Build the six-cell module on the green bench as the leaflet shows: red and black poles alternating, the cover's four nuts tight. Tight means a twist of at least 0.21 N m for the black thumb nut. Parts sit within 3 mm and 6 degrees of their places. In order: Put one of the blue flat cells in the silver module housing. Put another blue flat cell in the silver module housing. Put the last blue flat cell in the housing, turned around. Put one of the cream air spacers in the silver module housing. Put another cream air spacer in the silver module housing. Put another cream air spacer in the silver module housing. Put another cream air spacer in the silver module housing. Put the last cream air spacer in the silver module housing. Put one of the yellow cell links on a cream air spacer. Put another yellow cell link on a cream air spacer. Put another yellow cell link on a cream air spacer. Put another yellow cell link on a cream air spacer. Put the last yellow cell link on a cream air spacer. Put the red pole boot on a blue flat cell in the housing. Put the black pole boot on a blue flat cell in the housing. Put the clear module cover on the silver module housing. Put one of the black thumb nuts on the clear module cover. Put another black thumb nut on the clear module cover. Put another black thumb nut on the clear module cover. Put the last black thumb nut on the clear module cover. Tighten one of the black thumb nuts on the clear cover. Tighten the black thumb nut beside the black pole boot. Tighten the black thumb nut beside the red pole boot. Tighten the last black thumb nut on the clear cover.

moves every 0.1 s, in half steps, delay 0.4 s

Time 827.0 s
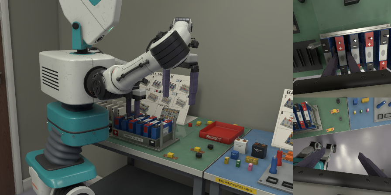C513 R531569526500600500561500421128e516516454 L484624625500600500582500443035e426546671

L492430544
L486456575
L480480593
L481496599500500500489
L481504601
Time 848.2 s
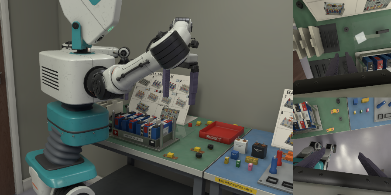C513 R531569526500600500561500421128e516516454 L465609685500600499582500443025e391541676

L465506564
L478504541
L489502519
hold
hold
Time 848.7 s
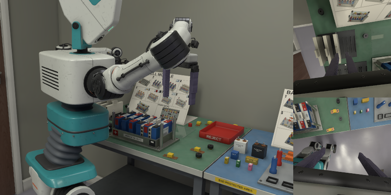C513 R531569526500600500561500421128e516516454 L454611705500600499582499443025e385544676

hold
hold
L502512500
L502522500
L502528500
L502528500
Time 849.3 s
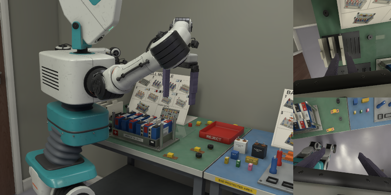C513 R531569526500600500561500421128e516516454 L453611708500600500582500443025e384544676

L500528498e500502500
L500526500
L500518500
L500512500
hold
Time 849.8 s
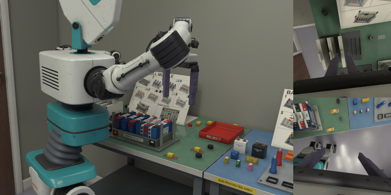C513 R531569526500600500561500421128e516516454 L453618708500600500582500443025e385546676

hold
L500500500500500500475
hold
hold
hold
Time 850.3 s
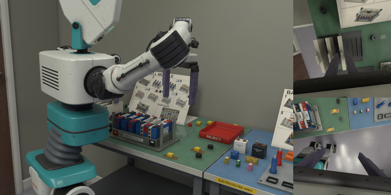C513 R531569526500600500561500421128e516516454 L453621708500600500582500443025e385546676

hold
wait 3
L500482500
L500462500
L500432500
L500412498
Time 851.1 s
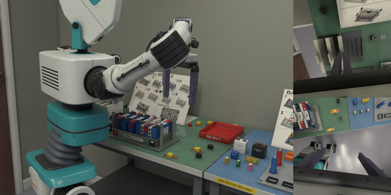C513 R531569526500600500561500421128e516516454 L453621708500600500582500443007e385546676

L500404500
L504406496
L513422477e512468495
L524442453
L535464428
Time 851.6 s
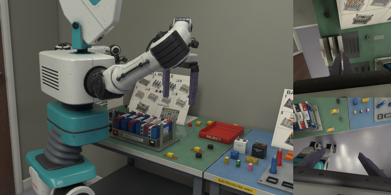C513 R531569526500600500561500421128e516516454 L453599708500600500582500443007e385541676

L544480410
L547488402
L549488402
L549486402e540478496
L549488402e546474494
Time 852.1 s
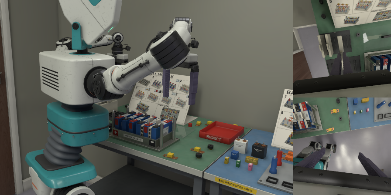C513 R531569526500600500561500421128e516516454 L460588693500600501582501443007e389535675

L549488402
L547488402
L547492402
L549496402
L549498402
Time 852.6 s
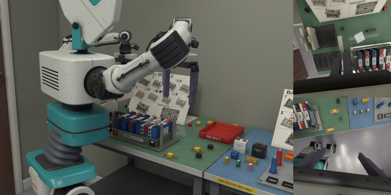C513 R531569526500600500561500421128e516516454 L474584665500600501582501443007e401529674

L549498402e571476471
L549498402e574474462
L547500404
L546510408
L540522418
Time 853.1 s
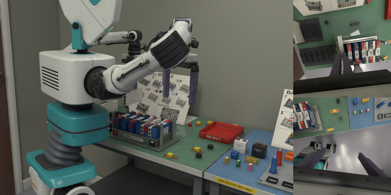C513 R531569526500600500561500421128e516516454 L487583638499600500582501443007e420524668

L526532449
L509534482
L502522498
L500506500
hold
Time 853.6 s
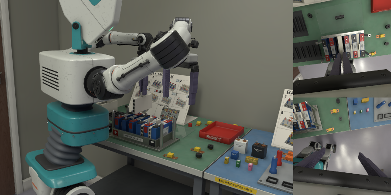C513 R531569526500600500561500421128e516516454 L498588615499600501582501443007e437522658

hold
L500510502
L498524502
L498532500
L500532500
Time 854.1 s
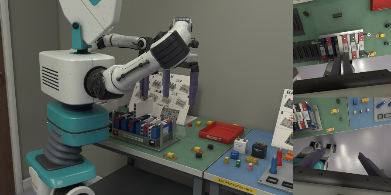C513 R531569526500600500561500421128e516516454 L499590615500600500582500443007e438523658

L500534500
L500538500
L500544500
L500548500
L500546500
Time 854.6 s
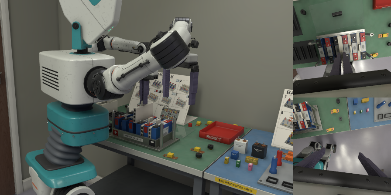C513 R531569526500600500561500421128e516516454 L498599615500600500582500443007e438527660

L500542500
L500536500
L500528500
L500520500
L500514500500500500515
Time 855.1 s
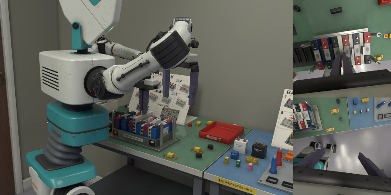C513 R531569526500600500561500421128e516516454 L498611615500600500582500443007e440533661

hold
hold
hold
hold
hold
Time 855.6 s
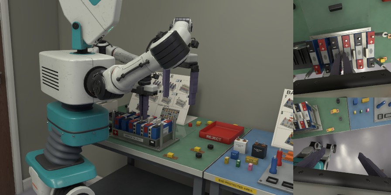C513 R531569526500600500561500421128e516516454 L498616615500600500582500443022e441535661

L500484500
L498464502
L491440514e478462503
L482430533500500500503e463462512
L469450560
L454482580
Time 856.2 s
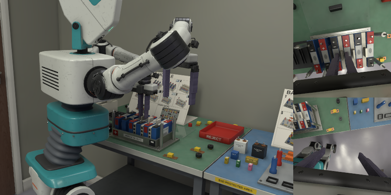C513 R531569526500600500561500421128e516516454 L498612615500600500582500443022e440534661

L448502591
L448508595
L448510593
L448510593
L448510593e425514518
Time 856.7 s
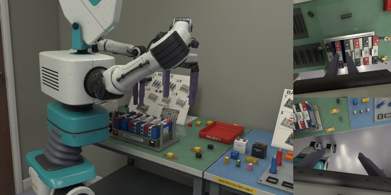C513 R531569526500600500561500421128e516516454 L489602632500600500582500443025e423530669

L448510593e428510511
L448510593
L448510593
L450510594
L448510593
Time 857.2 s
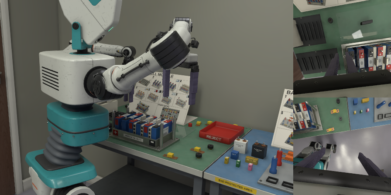C513 R531569526500600500561500421128e516516454 L473605661500600499582500443025e401535675

L448510593
L448510593
L448510593
L450510592e474504495
L452508588
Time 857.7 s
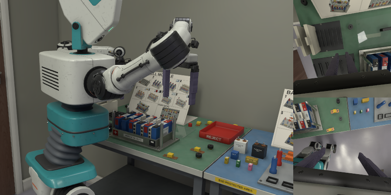C513 R531569526500600500561500421128e516516454 L460608684500600499582500443025e385540676

L454508584
L463508564
L478504541
L491500518
hold
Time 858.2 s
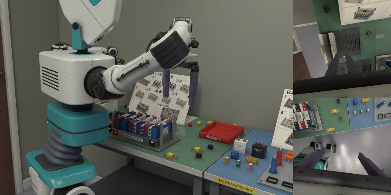C513 R531569526500600500561500421128e516516454 L446610709500600499582500443025e379543675

L500500500
hold
L500502500
L502510500
L502522500
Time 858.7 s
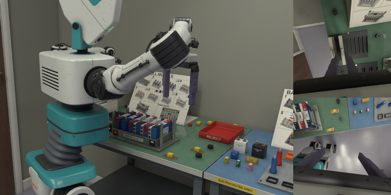C513 R531569526500600500561500421128e516516454 L443611714500600500582500443025e379543675

L502528500
L500528500
L500528500
L500526500
L500520500
L500512500
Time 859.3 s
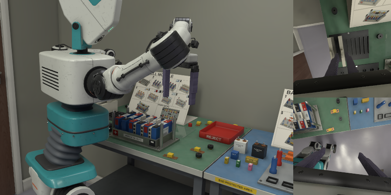C513 R531569526500600500561500421128e516516454 L443616714500600500582500443025e380545675

hold
hold
L500500500500500500475
hold
hold
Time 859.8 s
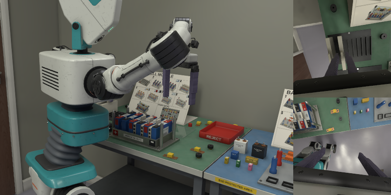C513 R531569526500600500561500421128e516516454 L443621714500600500582500443025e380546675

hold
hold
hold
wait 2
L500482500
L500462500
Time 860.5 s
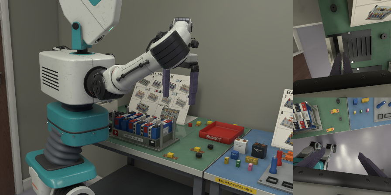C513 R531569526500600500561500421128e516516454 L443621714500600500582500443007e380546675

L500434498
L500410498e500470496
L500402500
L502408496
L513424475
L524442453
